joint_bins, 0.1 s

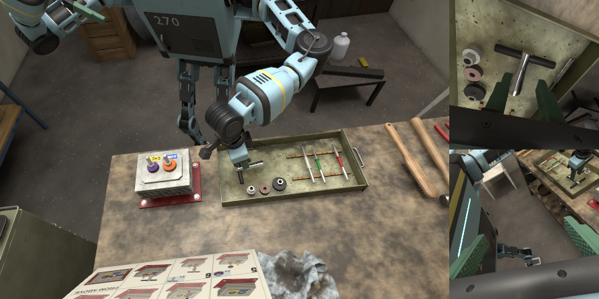R joints 87 37 -21 127 -62 87 6, 312 -99 382, -11 82 -55, 99 2 -16, 110. L joints 101 43 -86 83 -101 100 -23, 535 323 65, -11 20 -97, -89 -46 1, 36. Torso joints 464. Base. Camera 913 393 720, -51 -17 -84, -24 97 -5

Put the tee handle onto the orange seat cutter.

128 128 128 128 128 128 128 255 128 128 128 128 127 128 127 84 128 128 128 128
